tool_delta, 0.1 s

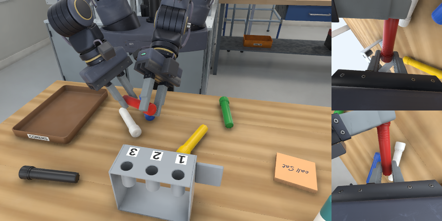R -102 311 490, 42 91 -2, -68 30 -67, 21. L -40 292 422, -23 65 -73, 65 66 39, 28. Camera 389, -1 58 82, 100 2 0

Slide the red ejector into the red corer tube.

R502500500500501500479 L502500500500501500518
